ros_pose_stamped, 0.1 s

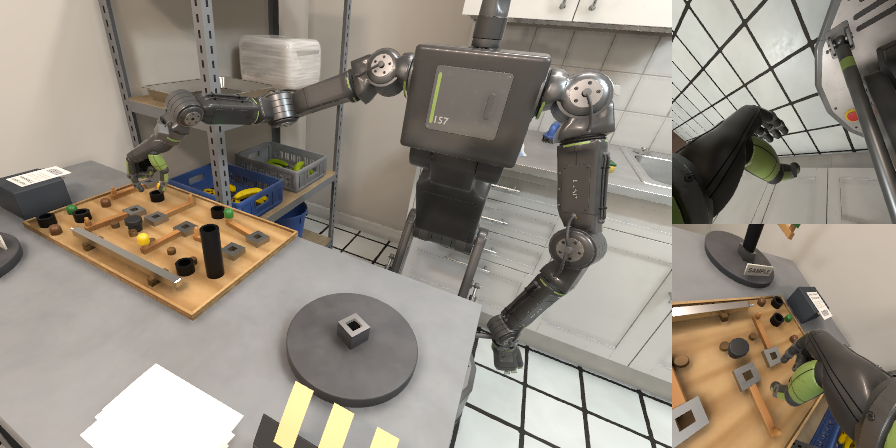R 476 -644 936, 1 0 -100, 52 -85 1, 20, tips 15 22 124, 15 71 125, 6 43 74, -10 40 66, -22 39 59. L 44 282 462, -87 5 -49, -47 -40 79, 50, tips 15 -14 125, 21 -79 126, 4 -80 125, -12 -80 122, -28 -82 109. Base. Camera 961 108 1327, -77 -37 -51, -47 88 7
right_pose: {position: {x: 0.4757, y: -0.6444, z: 0.9359}, orientation: {x: 0.963, y: 0.270, z: 0.004, w: 0.004}}
right_gripper: {position: 0.0199}
right_thumb: {thumb_x: 0.0148, thumb_y: 0.0223, thumb_z: 0.1239}
right_index: {index_x: 0.0154, index_y: 0.0714, index_z: 0.1254}
right_middle: {middle_x: 0.0062, middle_y: 0.0430, middle_z: 0.0736}
right_ring: {ring_x: -0.0096, ring_y: 0.0398, ring_z: 0.0658}
right_little: {little_x: -0.0215, little_y: 0.0392, little_z: 0.0593}
left_pose: {position: {x: 0.0439, y: 0.2820, z: 0.4620}, orientation: {x: 0.716, y: -0.485, z: -0.431, w: 0.259}}
left_gripper: {position: 0.0499}
left_thumb: {thumb_x: 0.0150, thumb_y: -0.0145, thumb_z: 0.1246}
left_index: {index_x: 0.0210, index_y: -0.0792, index_z: 0.1256}
left_middle: {middle_x: 0.0040, middle_y: -0.0796, middle_z: 0.1253}
left_ring: {ring_x: -0.0124, ring_y: -0.0796, ring_z: 0.1217}
left_little: {little_x: -0.0276, little_y: -0.0821, little_z: 0.1095}
base: {forward: 0.0000, left: 0.0000, turn_left: 0.000}

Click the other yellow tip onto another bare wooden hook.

right_pose: {position: {x: 0.4492, y: -0.6707, z: 0.9342}, orientation: {x: 0.986, y: 0.168, z: -0.001, w: 0.005}}
right_gripper: {position: 0.0202}
right_thumb: {thumb_x: 0.0150, thumb_y: 0.0221, thumb_z: 0.1239}
right_index: {index_x: 0.0153, index_y: 0.0710, index_z: 0.1254}
right_middle: {middle_x: 0.0062, middle_y: 0.0432, middle_z: 0.0738}
right_ring: {ring_x: -0.0097, ring_y: 0.0398, ring_z: 0.0660}
right_little: {little_x: -0.0214, little_y: 0.0388, little_z: 0.0596}
left_pose: {position: {x: 0.0439, y: 0.2819, z: 0.4618}, orientation: {x: 0.716, y: -0.485, z: -0.430, w: 0.259}}
left_gripper: {position: 0.0497}
left_thumb: {thumb_x: 0.0155, thumb_y: -0.0139, thumb_z: 0.1242}
left_index: {index_x: 0.0210, index_y: -0.0793, index_z: 0.1256}
left_middle: {middle_x: 0.0041, middle_y: -0.0789, middle_z: 0.1254}
left_ring: {ring_x: -0.0124, ring_y: -0.0795, ring_z: 0.1217}
left_little: {little_x: -0.0275, little_y: -0.0820, little_z: 0.1095}
base: {forward: 0.0000, left: 0.0002, turn_left: 0.000}
